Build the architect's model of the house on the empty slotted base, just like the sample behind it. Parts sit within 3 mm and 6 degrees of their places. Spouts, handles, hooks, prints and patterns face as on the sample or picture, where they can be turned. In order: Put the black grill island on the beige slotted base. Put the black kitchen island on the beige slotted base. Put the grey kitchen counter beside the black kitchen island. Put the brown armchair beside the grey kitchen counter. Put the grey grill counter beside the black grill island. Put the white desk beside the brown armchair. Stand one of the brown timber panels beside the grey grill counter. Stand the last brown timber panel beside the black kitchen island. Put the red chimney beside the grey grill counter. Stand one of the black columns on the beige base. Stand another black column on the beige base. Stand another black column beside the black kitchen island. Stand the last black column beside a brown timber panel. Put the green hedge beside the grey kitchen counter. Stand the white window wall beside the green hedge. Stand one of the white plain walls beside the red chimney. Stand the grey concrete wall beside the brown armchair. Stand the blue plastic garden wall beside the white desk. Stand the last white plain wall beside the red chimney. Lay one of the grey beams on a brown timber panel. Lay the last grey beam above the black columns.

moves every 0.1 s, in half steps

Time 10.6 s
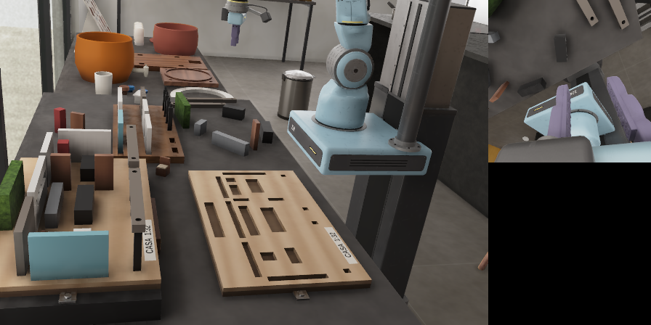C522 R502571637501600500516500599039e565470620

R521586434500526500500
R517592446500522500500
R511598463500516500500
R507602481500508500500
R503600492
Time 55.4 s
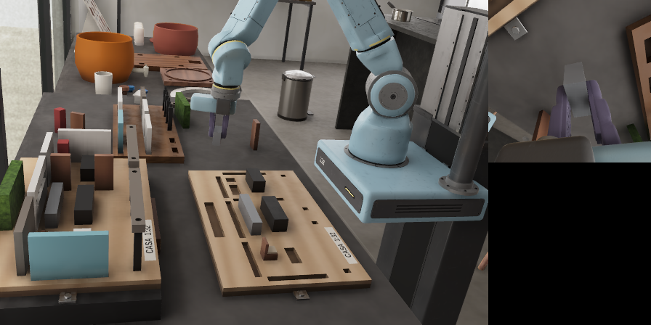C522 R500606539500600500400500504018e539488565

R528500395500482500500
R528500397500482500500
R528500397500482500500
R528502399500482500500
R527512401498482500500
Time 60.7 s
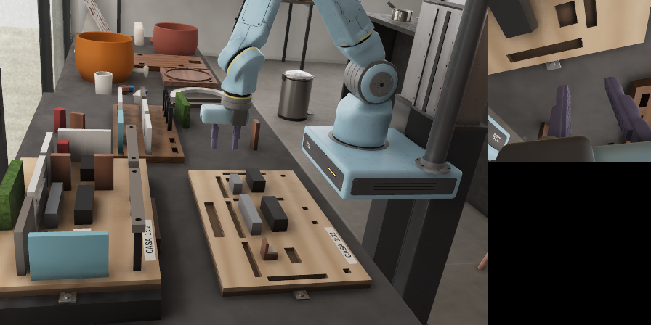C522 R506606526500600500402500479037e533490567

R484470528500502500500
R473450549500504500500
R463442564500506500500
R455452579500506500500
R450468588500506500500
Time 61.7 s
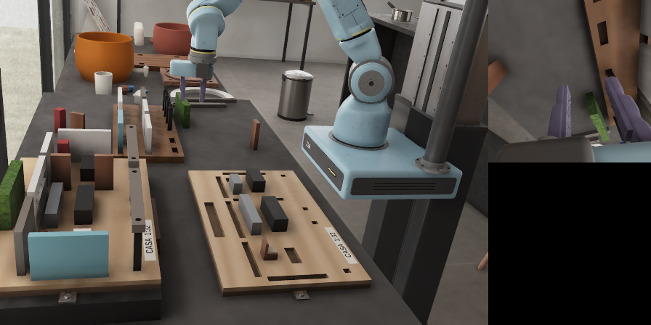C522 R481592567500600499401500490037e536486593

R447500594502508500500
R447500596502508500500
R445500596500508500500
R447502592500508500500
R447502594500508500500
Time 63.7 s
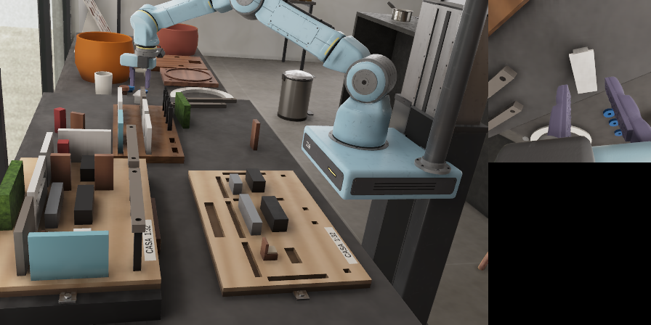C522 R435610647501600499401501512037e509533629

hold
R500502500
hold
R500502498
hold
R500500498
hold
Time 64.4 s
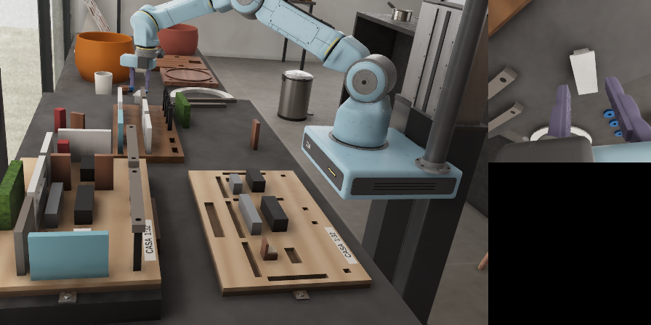C522 R435611647501600499401501512037e509533629

hold
R498506500
R498516500
R496528499
R496534499
R496530499
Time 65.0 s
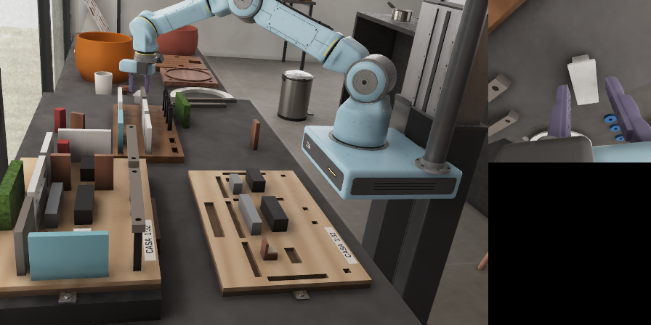C522 R434616647501600499401501512037e508536629

R498520500
R498510500
hold
hold
hold
hold
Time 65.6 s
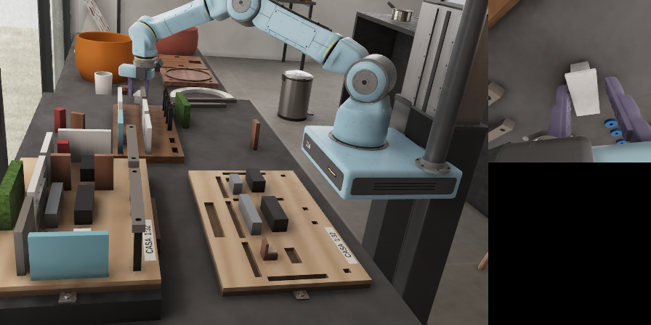C522 R434619647501600499401501512037e507538629

R498500502500500500485
hold
R498500502
R500496500
R500486500500500500494
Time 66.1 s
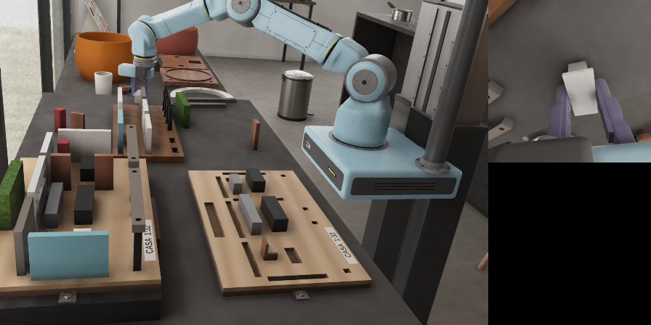C522 R434618647501600499401501512026e507539629

R500468498
R506440489500504500500
R511420475500510500500
R520410458500516500500
R526418443500522500500e534418474
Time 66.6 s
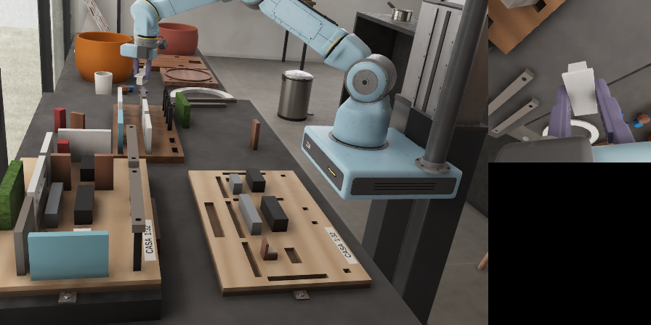C522 R436602642500600499402500519025e511525625

R534430428500528500500
R539448416500532500500
R541470407500536500500
R543486403500538500500
R545496405498536498500
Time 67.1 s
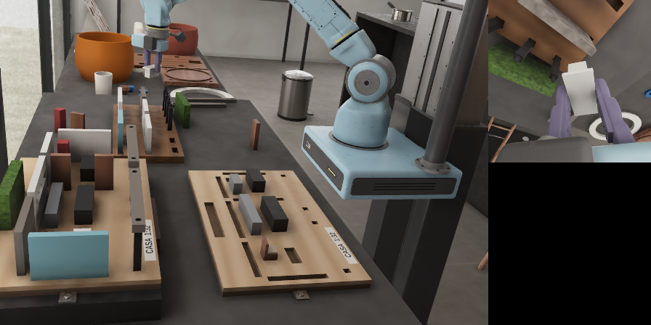C522 R448590617500600499414500551025e521505614

R546498401498538498500
R546500401500538500500
R543500403500538500500
R543500405500538500500
R544500401500538500500
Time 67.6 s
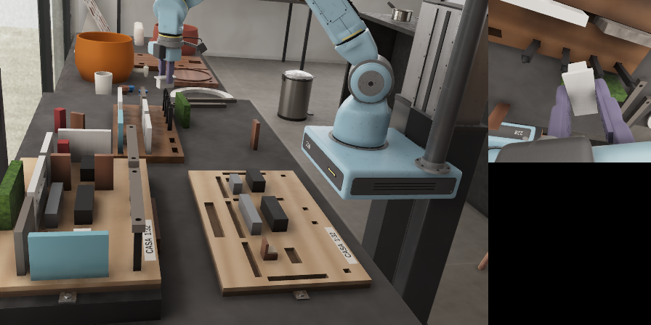C522 R460590590500600499438500578025e527494598

R546500401500536500500
R546500401498538498500
R543500403498538498500
R543500403500538500500
R546500401500538500500
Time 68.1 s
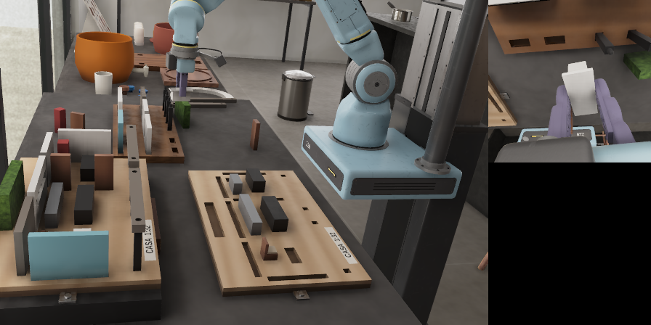C522 R473590563500600499469501595025e533488582

R546500401500538500500
R543500403500538500500
R545500403500536498500
R545498403500536498500
R546498401500538500500
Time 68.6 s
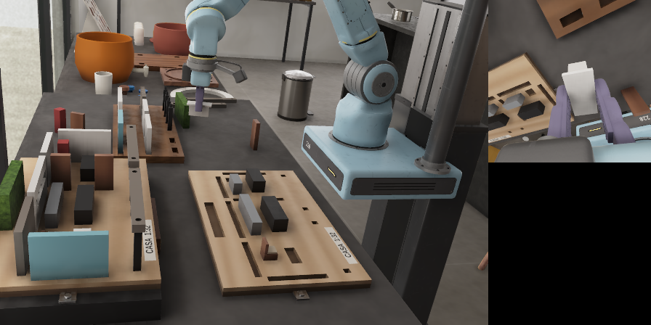C522 R484590539501600500500500600025e540486566

R543500403498538500500
R546502401498538500500
R546500401500538500500
R546498399500538500500
R546500401500538500500
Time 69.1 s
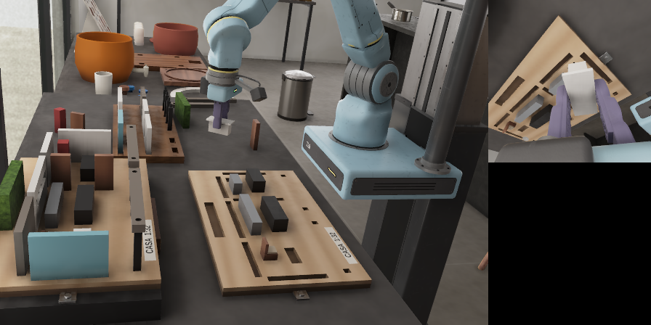C522 R498590510500600500539500592025e547486551

R546502401500538500500
R545500403498538500500
R546500401498538500500e521516448
R545500403500536500500
R546500401500538498500
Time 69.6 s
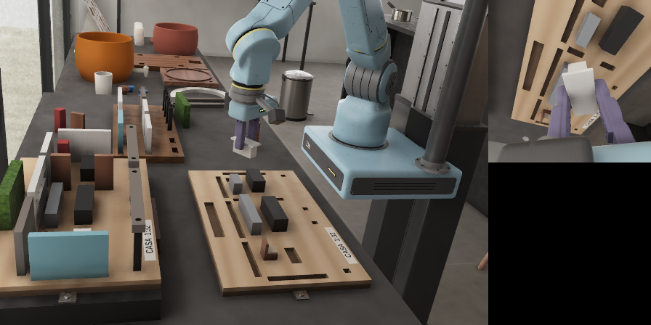C522 R510590483501600500569500573025e553491535

R546500401500538500500
R543502405498536500500
R545512405498536500500
R542526409500536500500
R540544413500534500500
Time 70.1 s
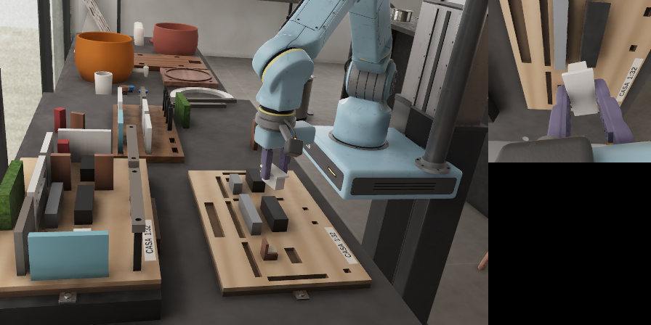C522 R521592460501600500588499547025e561500518

R537560418500530500500
R534572424498528500500
R531572432498526500500
R525560447500520500500
R517542464500512500500
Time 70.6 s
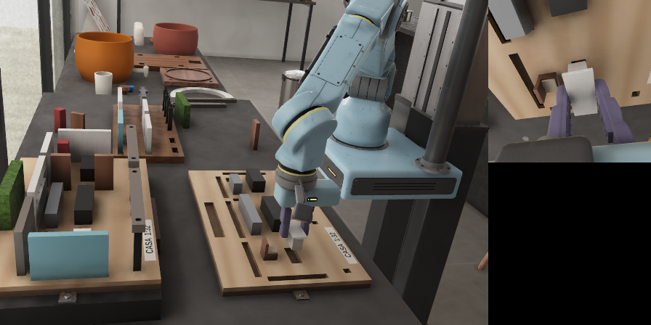C522 R531611440501600501597499523025e565518502

R506520485498506500500
hold
hold
R500498500
R500500500
R500504500502500500500
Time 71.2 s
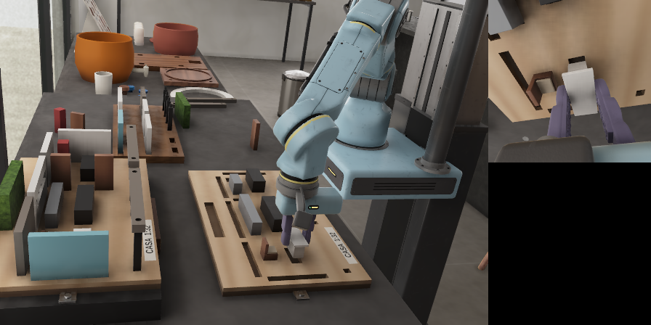C522 R531612439501600500598499521025e566521500

R502508500
R502512500
R500512502
R500512500
R500510500
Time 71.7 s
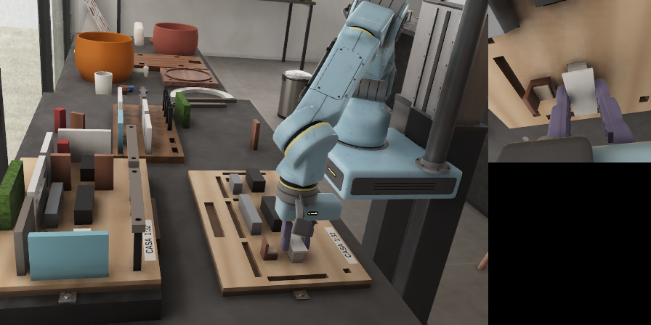C522 R532615439501600501598499521025e566522499

R500510500
hold
R500502500
hold
hold
R498500500500500500510
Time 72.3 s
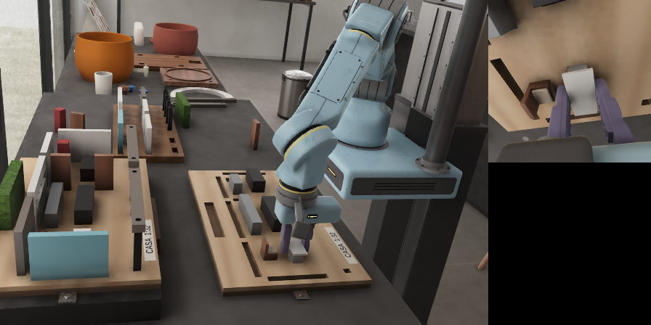C522 R532616439501600501598499521026e565523499

R496500499500500500509
hold
R500498500
R500486500
R500468500
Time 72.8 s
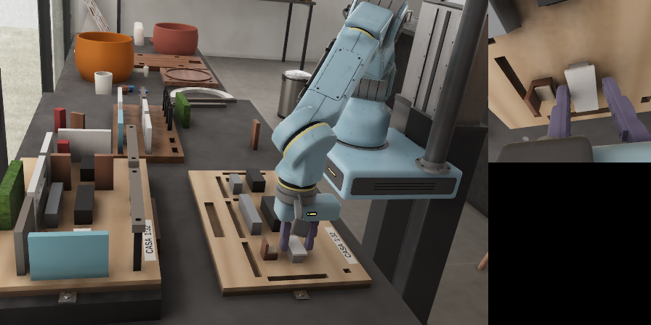C522 R531614439501600501598499521035e565522499

R499438506
R500416514
R497410540
R493426564
R490450587
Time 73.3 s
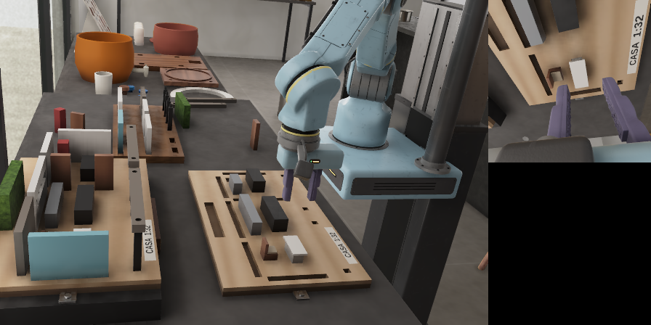C522 R530594449501600500598499521035e568507509

R490474602
R490490608500498500500
R489498610e493446566
R489500610e492452563
R489500610
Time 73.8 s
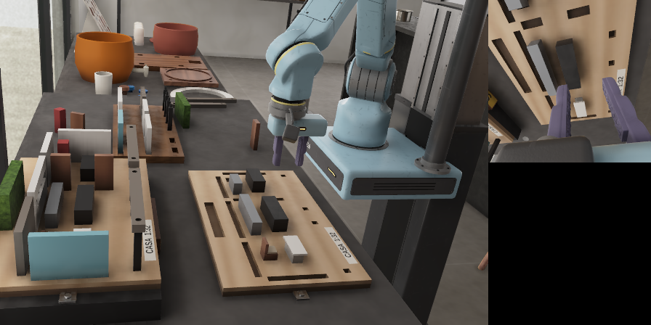C522 R528592476501600500597499522035e567491526

R489500610
R490500608502498500500
R489500610
R491500610
R489500610500500500500
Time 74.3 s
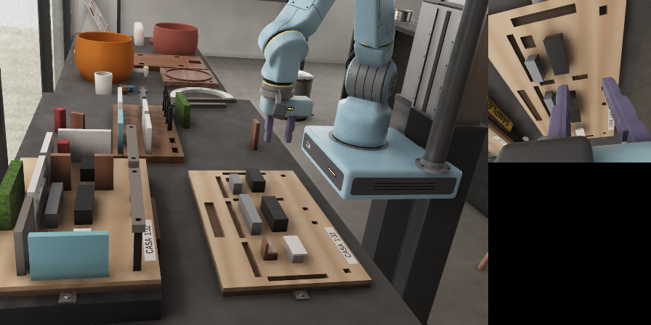C522 R525592509501600500597499523035e566481542

R489500610500498500500
R489500610
R490500608
R490500608
R491500612
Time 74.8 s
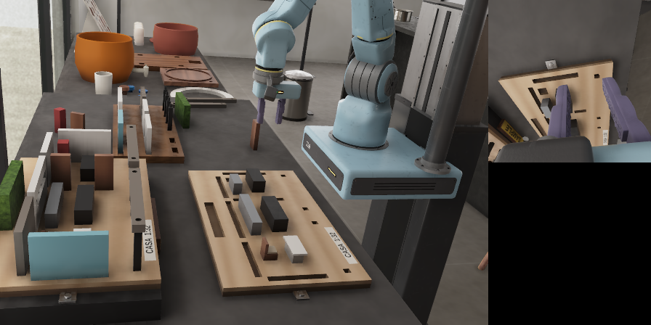C522 R522592538500600500597500524035e566476558

R491500610500498500500
R489502610
R490510606
R491520596
R494530574
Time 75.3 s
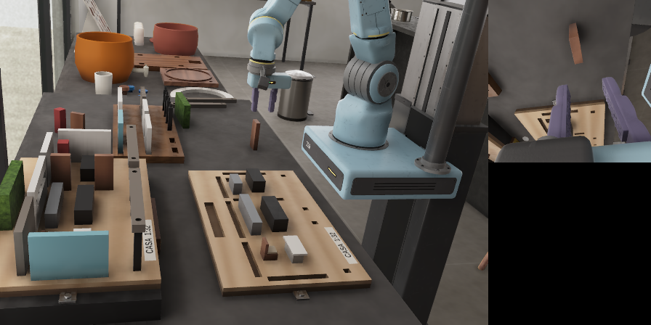C522 R519595566500600499597500525035e562474569

R496532546
R497520520
hold
R500500500
hold
R500502500500498500488
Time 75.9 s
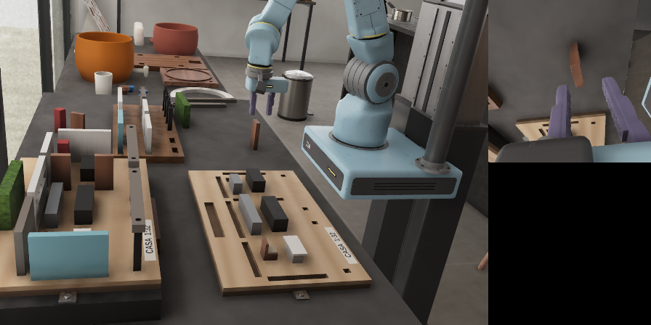C522 R519599570500600499597500525035e557476571

R500512500
R500524500502500498500
R502542502502500498500
R504554501
R502548502
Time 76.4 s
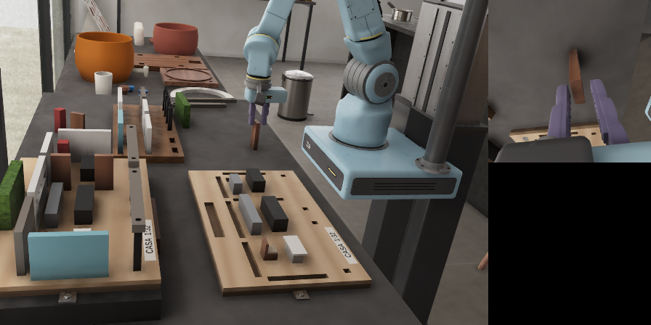C522 R519607570501600500597499526023e548480569

R500532500
R500514500
hold
hold
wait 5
R502500500500498500486
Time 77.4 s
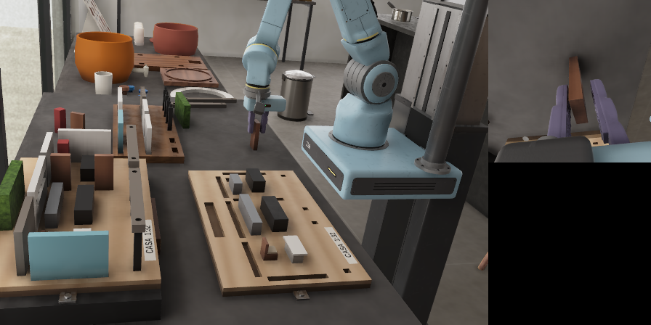C522 R519611570501600500597499526023e544483569

R504500501
R504500501
R502496498
R501484496
R500468488500494500497
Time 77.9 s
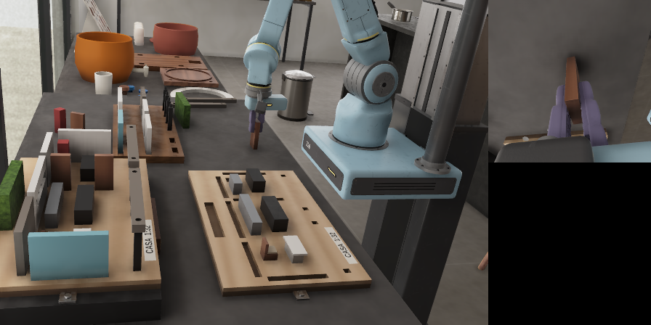C522 R520610570501600500596499527011e546481569

R498444469500484500497
R494430451500476500497
R494440437500468500500
R493460430500464500500
R492482426500462500500
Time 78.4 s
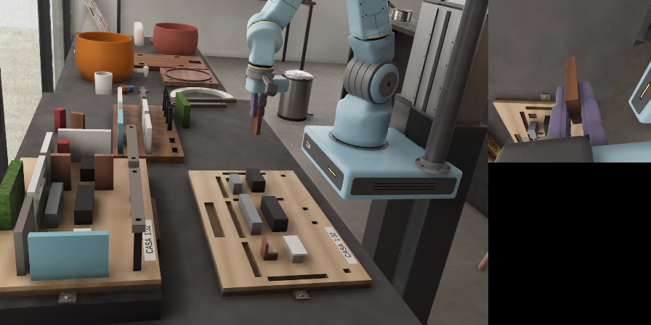C522 R519595556501600500587499550011e561475566

R494494425500462500500
R494500425500462500500
R494502425500462500500
R492502424500462500500
R492500424498462500500
